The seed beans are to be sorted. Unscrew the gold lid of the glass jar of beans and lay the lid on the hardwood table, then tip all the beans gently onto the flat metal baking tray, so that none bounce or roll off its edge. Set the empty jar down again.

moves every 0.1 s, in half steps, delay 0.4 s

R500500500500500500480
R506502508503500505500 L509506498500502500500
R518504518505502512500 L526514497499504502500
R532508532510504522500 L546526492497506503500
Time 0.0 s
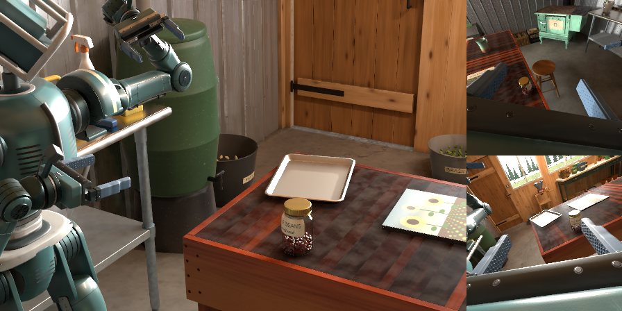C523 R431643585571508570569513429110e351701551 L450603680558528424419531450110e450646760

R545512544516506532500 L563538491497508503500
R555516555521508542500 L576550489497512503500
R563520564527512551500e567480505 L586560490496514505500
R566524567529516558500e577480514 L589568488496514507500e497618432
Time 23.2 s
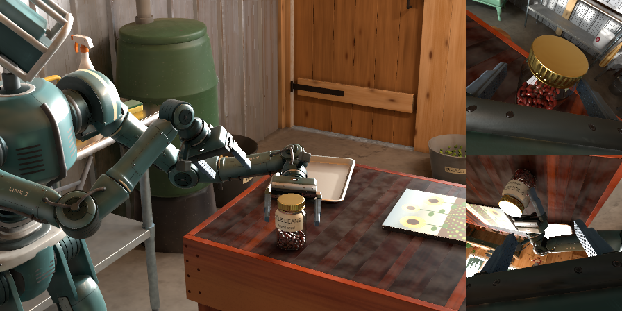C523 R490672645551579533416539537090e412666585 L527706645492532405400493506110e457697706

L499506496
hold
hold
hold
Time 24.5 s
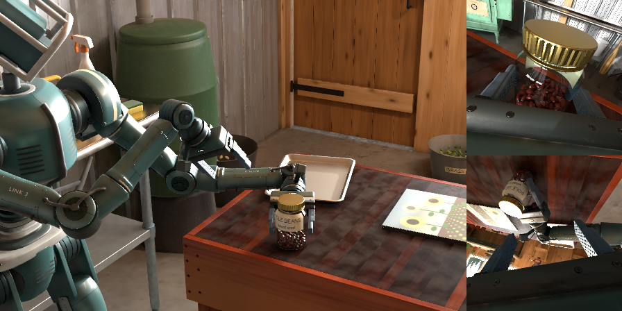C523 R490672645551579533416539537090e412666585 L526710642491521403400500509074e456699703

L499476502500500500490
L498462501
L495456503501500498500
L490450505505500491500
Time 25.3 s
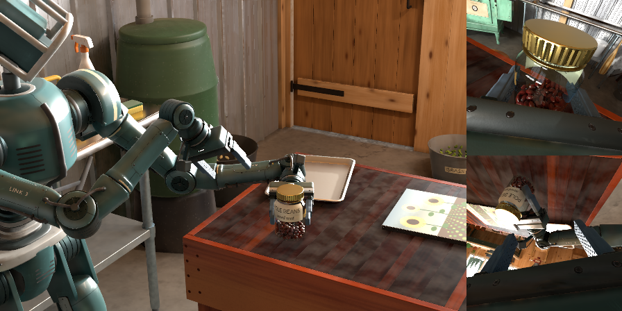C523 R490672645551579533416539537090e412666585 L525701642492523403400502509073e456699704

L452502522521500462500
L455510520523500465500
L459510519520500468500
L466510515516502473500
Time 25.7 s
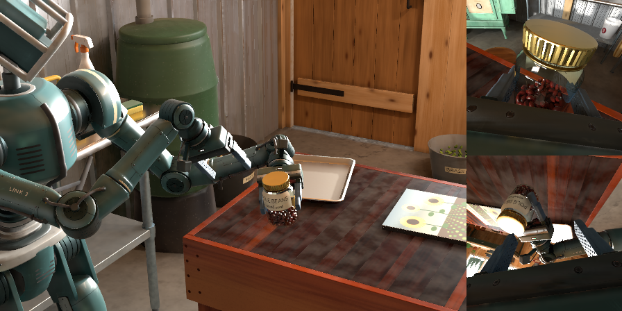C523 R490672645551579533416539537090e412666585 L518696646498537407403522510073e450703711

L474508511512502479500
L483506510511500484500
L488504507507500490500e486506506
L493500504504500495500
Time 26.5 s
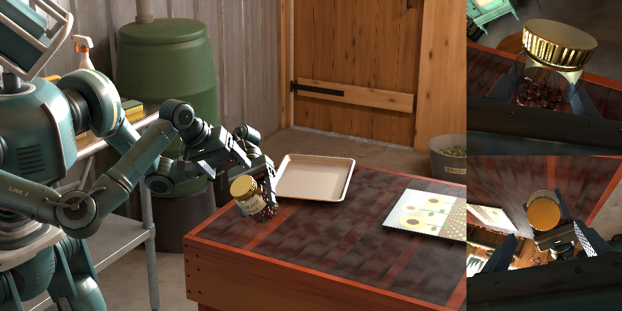C523 R490672645551579533416539537090e412666585 L507699650512553416414548518073e440707722

R504512499
R508526500
R515538504
R521544508
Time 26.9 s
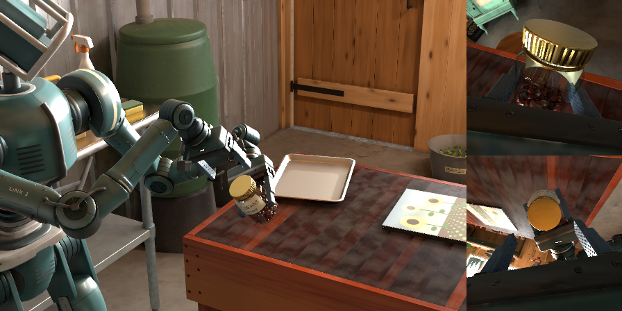C523 R490672645551579533416539537090e412666585 L506699651512554417414548518073e440707722

R521542512
R521536512
R516524511
R510516507
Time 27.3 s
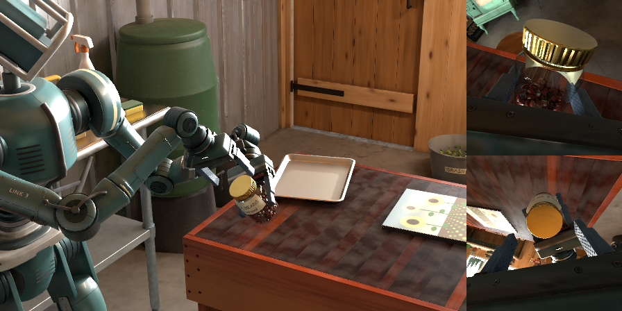C523 R493679646551579533416539537090e411669587 L506699650512554417414548518073e440707722

R505508504
hold
hold
hold
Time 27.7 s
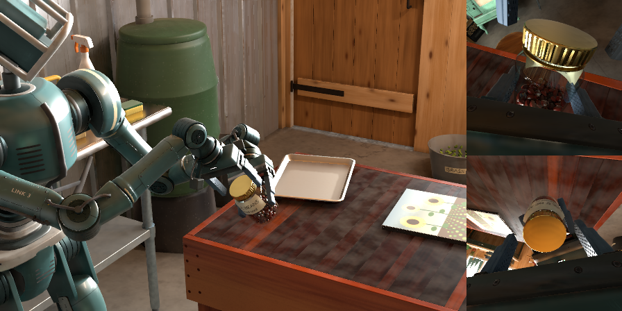C523 R497685648551579533416539536090e412670589 L506699651512554417414548518073e440707722

R500500500502500501460
R500500500502500501460
R498500499500500500460
R498498499500500500460
R500500500500500500460
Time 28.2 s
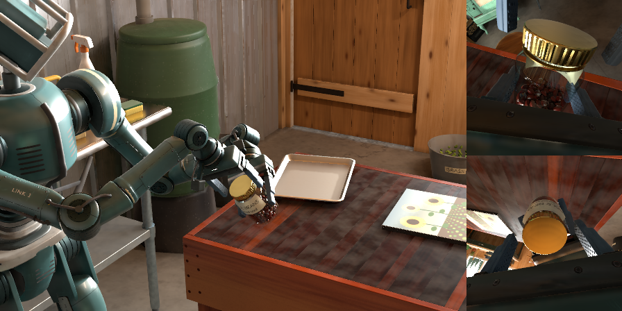C523 R497686648551579534416539537087e412670590 L506699651512554417414548518073e440707722

R500500500500500500490
R499500502501500498490
R499500502500500500490
R500500500497496497500
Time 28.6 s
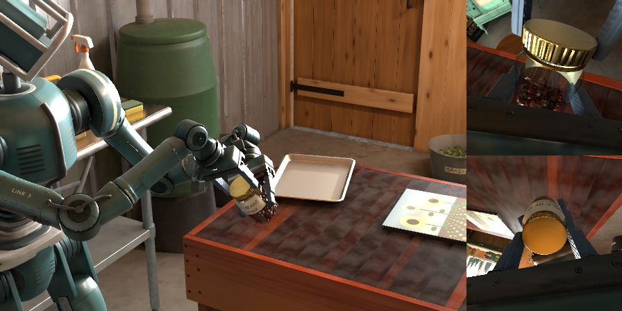C523 R497686648551579534415539537063e412670590 L506699651512554417414548518073e440707722

R500498500493490494500 L500498500
R499500502486478490500e503480482
R498500501475464485500
R498500499465448477500
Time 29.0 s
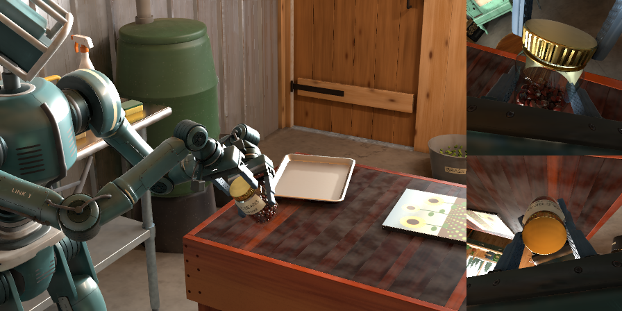C523 R497686648551579534416540536063e412670590 L507699651513554417414548518073e439707722

R498500499455430468500
R499498502446418464500 L500498500503504503500
R499498502445414461500
R498500501447416462500
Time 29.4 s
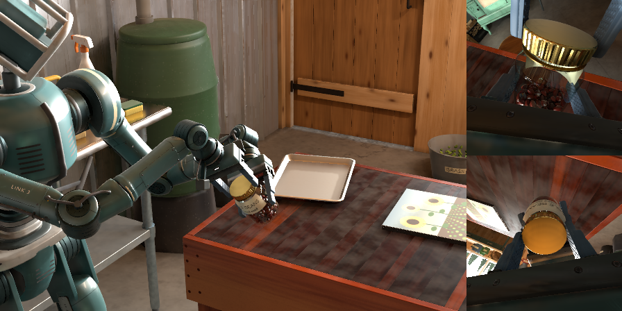C523 R497686648551579534415551511063e412666586 L507699651514553416415549517073e438708722

R498500501447416462500 L500498500
R498500501447416462500
R498500501447416462500
R498500501448416462500
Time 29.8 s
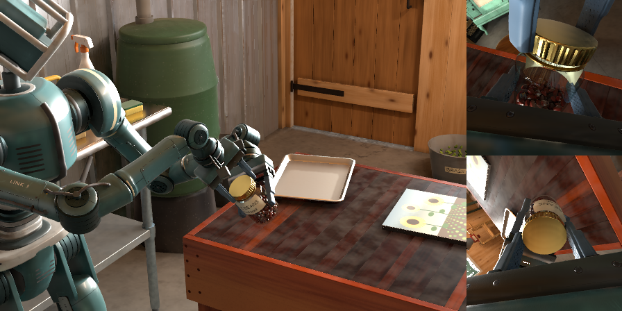C523 R497685648551579533443560444063e413661583 L506699651512554417415549519073e440707722

R498500501448416462500
R498500501448416462500
R498500501447416462500
R498500501447416462500
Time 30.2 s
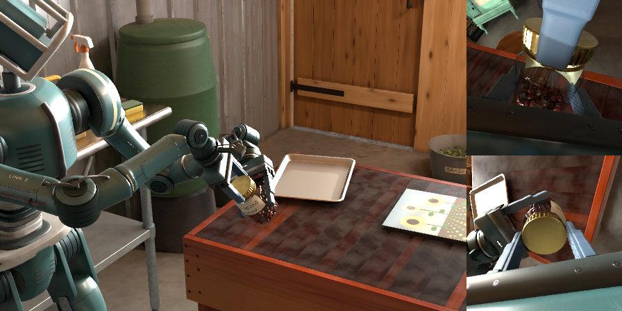C523 R497685648551579533496541409063e413657582 L506700651513555417415549520073e440707722

R498500501446416464500
R498500501448416464500
R498500501448416464500
R498502501448416464500
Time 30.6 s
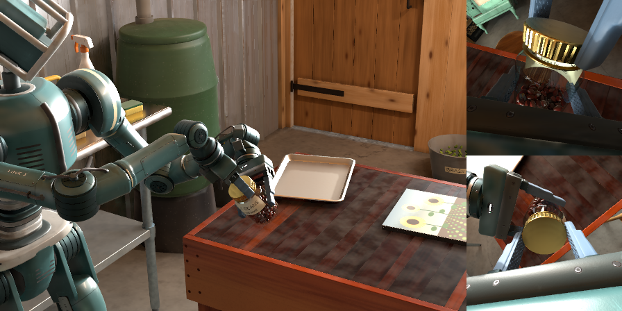C523 R497685648552579533556498417063e413653580 L506700651512555417415549519073e440707722

R498500501446416464500
R498500499446414464500
R498500499446414464500
R498502499446416464500
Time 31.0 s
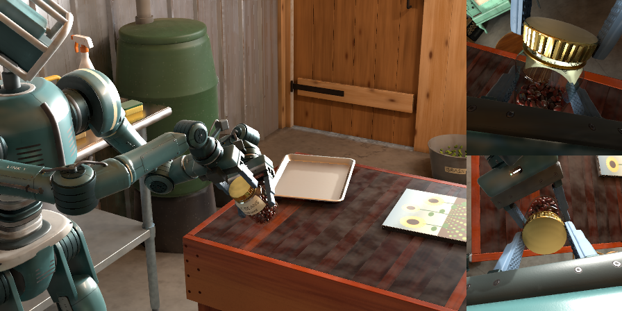C523 R497685648552579533585452479063e413648579 L506700651512555417414548519073e440707722

R498502501445416465500
R498502501445416465500
R498500501445416465500
R498500499451426469500
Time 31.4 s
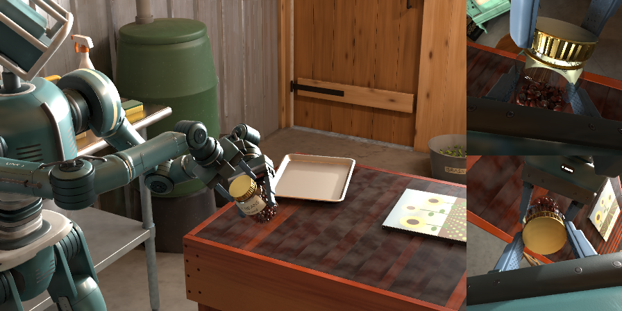C523 R497685648552578534561438549063e413645578 L507699651512554417414548519073e440707722

R498500499461440476500
R496498499472458482500
R496496499481472488500
R496494499490482493500
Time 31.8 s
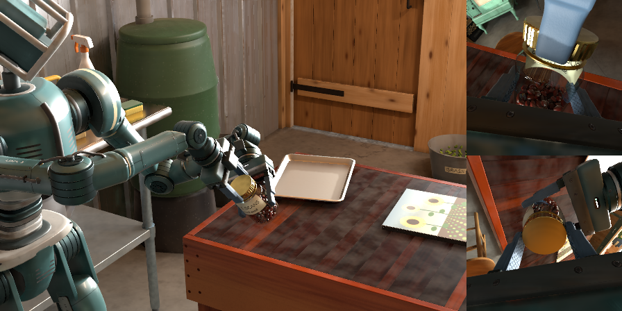C523 R497685648552578534506457590063e413643578 L506699651512554416414548518073e440707722

hold
hold
R500500500500500500500
hold
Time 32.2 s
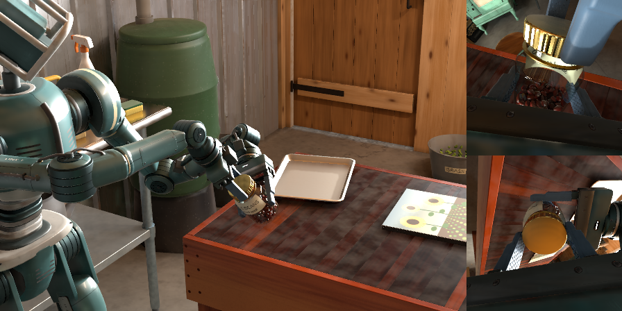C523 R496684647551579534481472594063e413642578 L506699651512554417414548519073e440707722

R494494498500500500509
R485482494
R477476491501502502500 L503498505499498502500
R476478491505508504500 L507496512496498505500
R476484495512520510500 L512494522494498507500
